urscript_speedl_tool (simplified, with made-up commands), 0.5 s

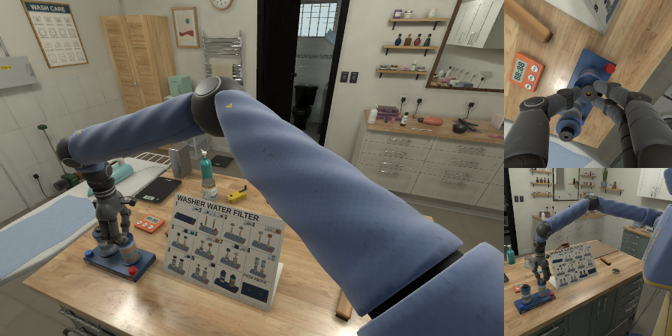R -461 620 580, 0 100 0, 3 0 -100, 18, tips 0 -23 176, 15 18 177, -15 17 177. Base. Camera 780, 0 51 86, 100 0 0

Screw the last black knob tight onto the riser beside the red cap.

speedl(in_tool([0.003, -0.002, 0.000, 0.00, 0.00, 0.53]), a=5)
rq_move(251)
set_thumb([0.000, 0.000, 0.000])
set_index([0.000, 0.003, 0.001])
set_middle([0.000, 0.000, 0.000])
set_base([0.000, 0.000, 0.000])
